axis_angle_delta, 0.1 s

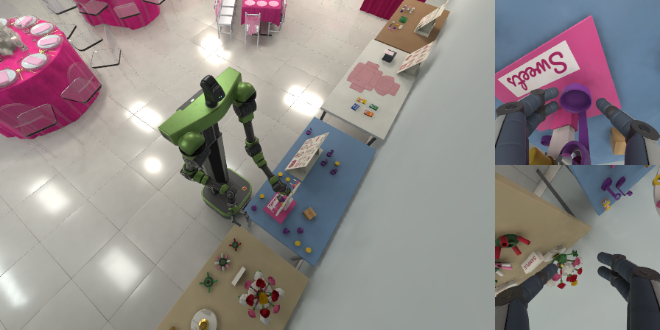R 449 -277 209, 91 -17 -38, 36 78 51, 58, tips 0 -38 145, 12 37 146, -12 37 146. L 591 108 63, 20 -14 -97, 57 82 0, 55, tips 0 36 146, 12 -36 146, -12 -35 147. Base. Camera 636 -519 1746, -26 37 -89, 80 60 2

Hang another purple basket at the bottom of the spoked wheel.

right gripper: 5.9; thumb: 0.0 0.0 0.0; index: 0.0 0.0 0.0; middle: 0.0 0.0 0.0
left gripper: 5.6; thumb: 0.0 0.1 0.0; middle: 0.0 -0.1 0.0
